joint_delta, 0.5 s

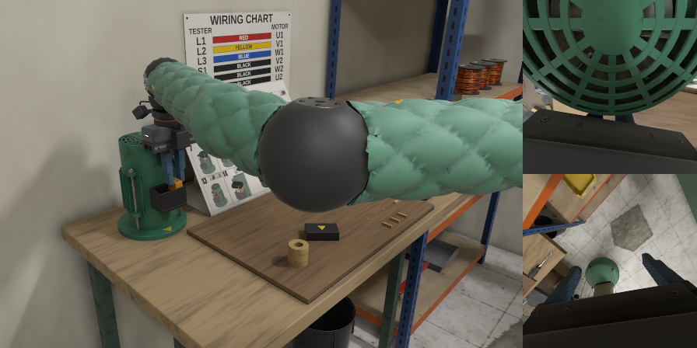R joints 86 53 -61 112 -82 115 -119, 686 -276 1133, 0 0 -100, 0 -100 0, 110. L joints 60 95 -60 86 93 -89 20, 566 893 939, 1 0 -100, 47 -88 1, 17. Torso joints 580. Base. Camera -301 958 1296, 89 -27 -38, -29 -96 0

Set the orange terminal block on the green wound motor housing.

L500500500500500500500510
